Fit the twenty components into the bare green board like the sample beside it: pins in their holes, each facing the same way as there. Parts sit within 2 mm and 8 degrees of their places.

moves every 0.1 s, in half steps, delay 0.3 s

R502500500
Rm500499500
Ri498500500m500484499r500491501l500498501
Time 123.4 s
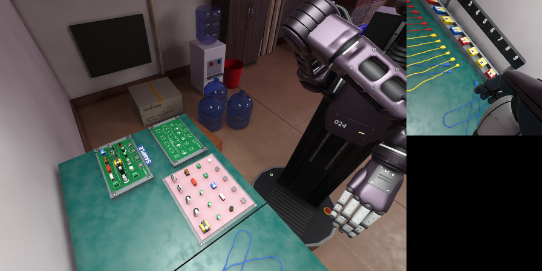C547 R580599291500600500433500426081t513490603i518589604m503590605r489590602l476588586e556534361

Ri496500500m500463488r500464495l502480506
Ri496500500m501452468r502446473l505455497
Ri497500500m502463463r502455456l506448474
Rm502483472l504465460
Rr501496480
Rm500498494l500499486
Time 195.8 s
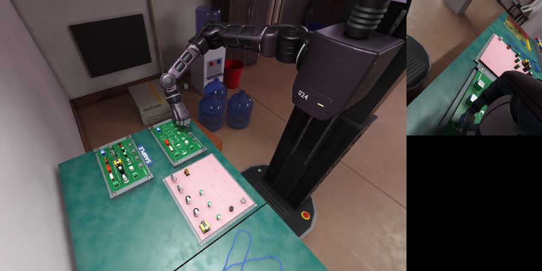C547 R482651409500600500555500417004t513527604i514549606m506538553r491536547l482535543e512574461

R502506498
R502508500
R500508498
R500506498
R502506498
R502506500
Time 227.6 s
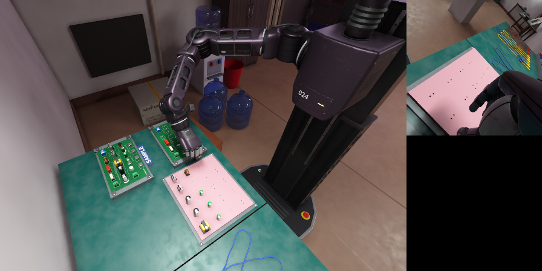C547 R496644358500600499567499425014t513521605i513558605m505536562r492534555l482533550e498573427

R534498397500492500500e508512402
R532502405500492500500e514514406
R527508425498492500500e517514428
R521512446498494502500
R511506472
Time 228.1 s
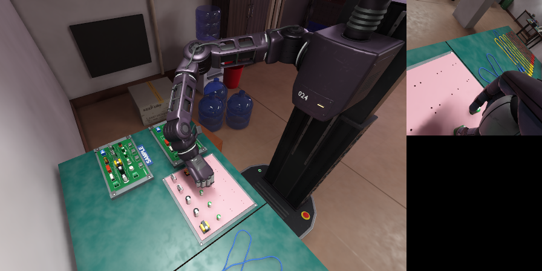C547 R504644330501600501572500431014t513521605i513558605m505536562r492534555l482533550e499575401

hold
R502500500500500500500
R502500500
hold
hold
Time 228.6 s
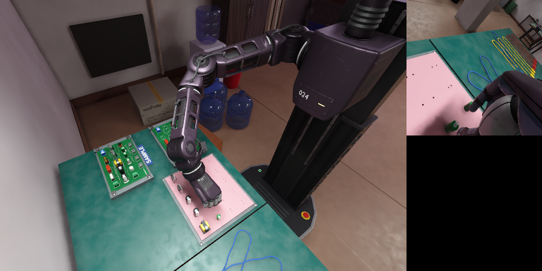C547 R508646321500600500575500433014t513521605i513558605m505536562r492534555l482533550e501577394

R502516500
R502534500
R504542500
R502536500t500506500i500495500
R502522500
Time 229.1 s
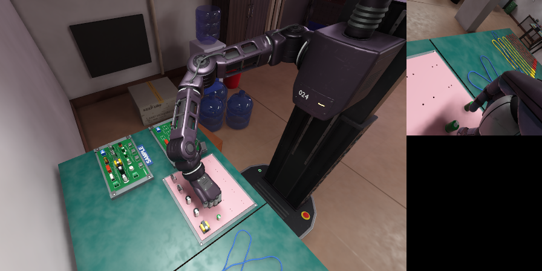C547 R507648321500600500575500433014t513521605i513558605m505536562r492534555l482533550e502579393

R502510500i500495500
Rt500505500i500495500
Rt500505500i500495500
Rt500505500i501495500
Rt500502499i500498499
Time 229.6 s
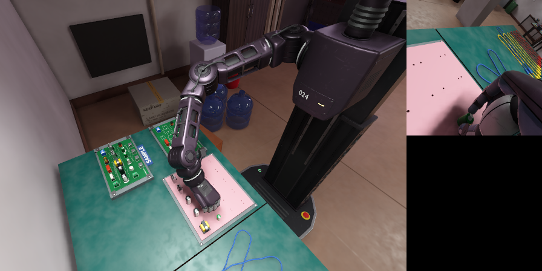C547 R508655321500600500575500434006t513527605i513553605m505536562r492534555l482533550e503583392

Rt500506498i501493498m500500499r500500499l500500499
R502498500t501511496i502489496m500500497r500500497l501500498
R502484500
R502468502t501512496i502489496m500500497l501500498
R498456514m500500497r500500498l500500498
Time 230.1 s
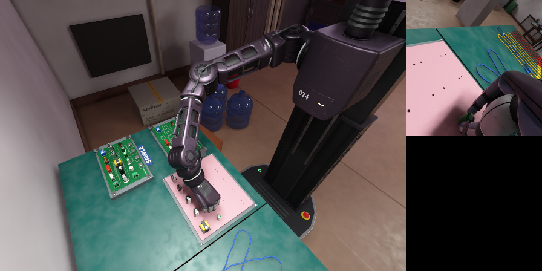C547 R507655321500600500575500433002t513529605i513550605m505536561r492534555l482533550e503583392

R489452534r500500498l500500498e481460540
R481462562m500500497r500500498l500500498e479464562
R472476583e482476582
R468490597t502511497m500500497r500500498l500501498e488488590
R466496601e494492592
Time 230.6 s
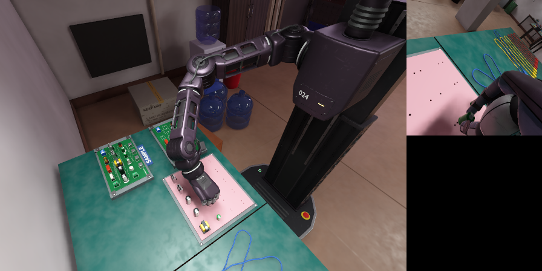C547 R506646326500600500575500433001t513529604i514550605m506536557r492534551l482533546e499576401

R466500603e498494586
R464498603m500501499r499501498l500501499e504494586
R466498603e508496580
R466500603e513494576
R466500601
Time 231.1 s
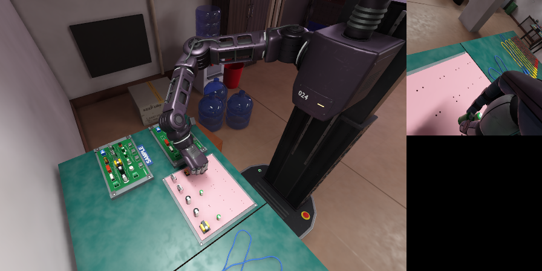C547 R496644351500600500575500433001t513529605i514550605m506536554r492534549l482534544e497573424

R464500603
R466500601
R466502599
R470510589
R475520572e512504524
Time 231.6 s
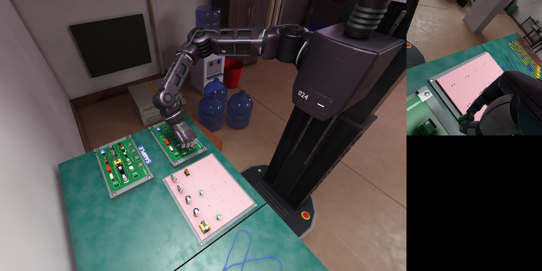C547 R487644378500600500575500433002t513529605i514550605m506537553r491535548l482535544e502573443

R485528544e504506506
R494530518
R500520504
hold
hold
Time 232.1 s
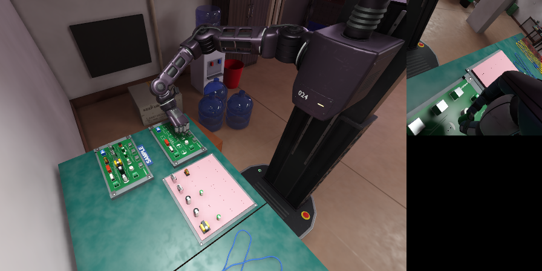C547 R480649397501600500575499433002t513529605i514550605m506537553r491535548l482535544e504575448

hold
R500502498502504500500
R498504498502508498500
R500506498
R500506500
R502506500
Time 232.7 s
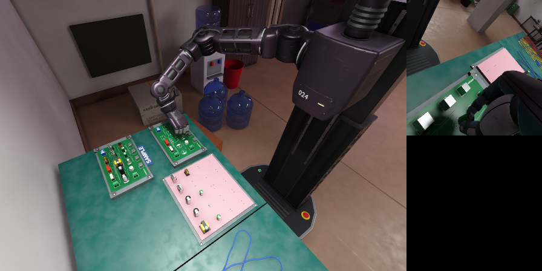C547 R480651397501600501573500432002t513529605i514550605m506537553r491535548l482535544e504575447

R502508500
R502508498
R502508498
hold
hold
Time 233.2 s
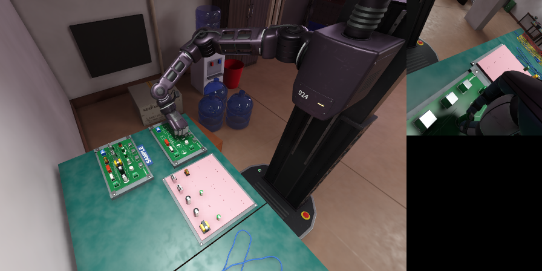C547 R480653397501600501572500431002t513529605i514550605m506537553r491535548l482535544e504577447

hold
Rt501506498i500495498
R502498500t501500500i500499500
Rt500498500i500502500
Rt500496500i500504500
Rt500494500i500505500m500500502r500500501l500500501
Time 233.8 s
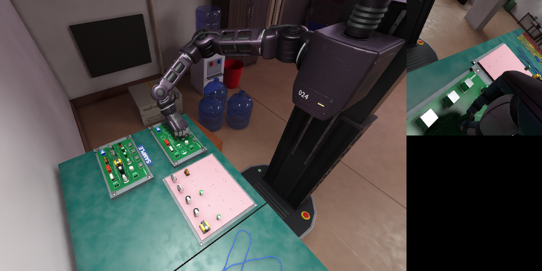C547 R480654397501600501572500431002t513529605i513550605m506537553r491535548l482535544e504577447

R502496498t500495500m500499504r500500503l500498502
R502482498t500497500r500499503l500498505
R502466496i499500500m500499506r500499506
R506458482500494500500m500500503
R515458460500488500500t500498500i500502500
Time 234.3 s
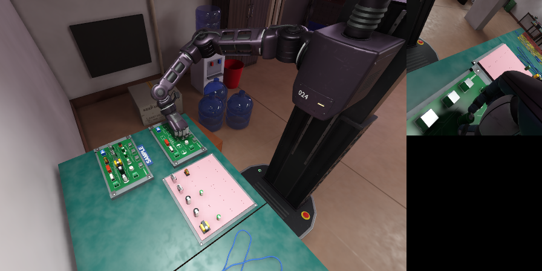C547 R480653397501600501572500431011t513523605i513556606m506537556r491535549l482534545e504576447

R523470430500480500500i500502500m500500502r500500502l501500501e483486462
R530482407500476500500l501500501e477490440
R534492393500474500500
R536498391500476500500m499501502l500500501
R538500391498476502500
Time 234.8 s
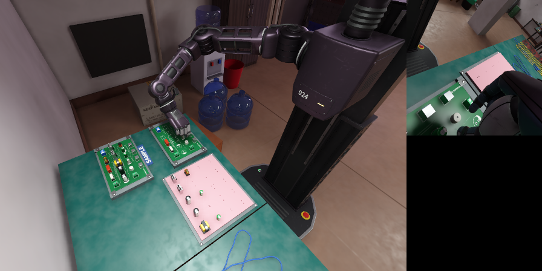C547 R483644387501600501579500439013t513521605i513557606m506536560r491534555l482533549e501573440

R538500389498474502500e488508400
R538498389498474500500e494506392
R536498391500474500500e502506386
R536500393500474502500
R534502401498476502500
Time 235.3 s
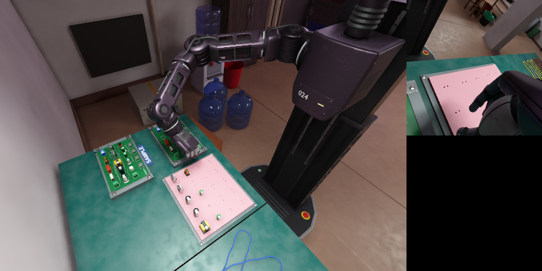C547 R492644358500600501591500458014t513521605i513558606m505537562r491534555l482533550e497575416

R528506421498482500500
R521510444498486500500
R513508470
hold
hold
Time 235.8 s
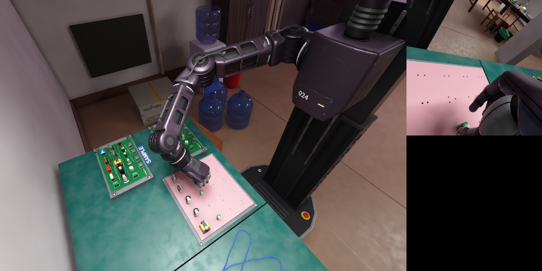C547 R500645334501600500597500477014t513521605i513558606m505537562r491534555l482533550e502579391

hold
hold
hold
R502518500
R502534500
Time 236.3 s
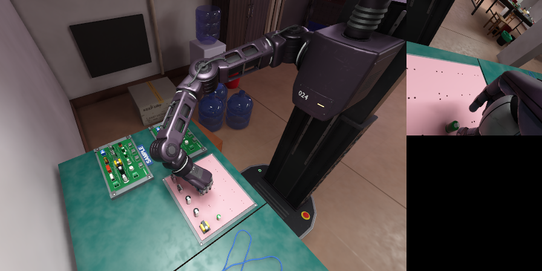C547 R501646331500600500598500479014t513521605i513558606m505537562r491534555l482533550e503580389

R502542500
R502536498t500506500i500494500
R504524500
R504512500i500494500
Rt500506500i501493500
